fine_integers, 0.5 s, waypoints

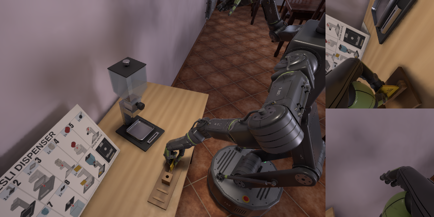R 529 -230 435, 43 65 -63, 86 -51 6, 96, tips 15 -12 123, 21 106 124, 4 106 125, -13 107 122, -28 104 102. L 273 569 46, -17 46 -87, -94 -34 0, 0, tips 14 -38 125, 23 -51 126, 7 -53 125, -10 -40 61, -21 -40 55. Base. Camera 28 910 762, 48 -55 -69, -76 -65 -1
52851,-23039,43457,-21923,-12854,-10827,9600,1494,-1202,12307,2112,10564,12424,394,10632,12533,-1255,10667,12163,-2815,10435,10223,27345,56867,4637,-22866,15998,5948,0,1400,-3794,12460,2301,-5093,12577,656,-5329,12461,-983,-4008,6131,-2084,-4004,5544,0,0,0

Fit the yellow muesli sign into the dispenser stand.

52812,-23069,43498,-21913,-12853,-10846,9600,1492,-1200,12307,2112,10562,12425,393,10631,12533,-1256,10666,12164,-2816,10434,10224,32877,55024,6637,-22821,16164,5886,0,1666,-5464,11894,2173,-4591,12313,612,-4904,12261,-976,-4094,5749,-2131,-4094,5174,-14,-10,7
